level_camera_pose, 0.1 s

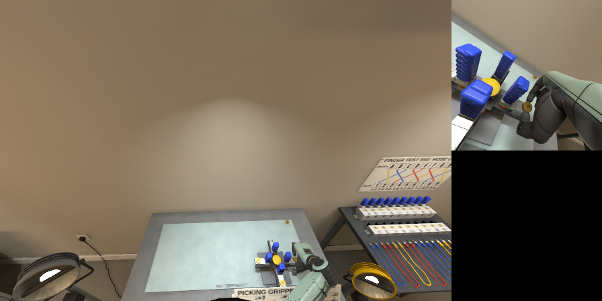R 364 962 341, 0 100 0, 9 0 100, 14, tips 22 33 128, 24 79 131, 8 54 84, -14 50 75. Base. Camera 1071, 0 60 80, 100 0 0
R591741335500600500509500600014t500500500i500500500m500500500r500500500 B500500500

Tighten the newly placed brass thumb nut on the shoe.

R591741335500600500509500600010t485503500i513495500m500500499
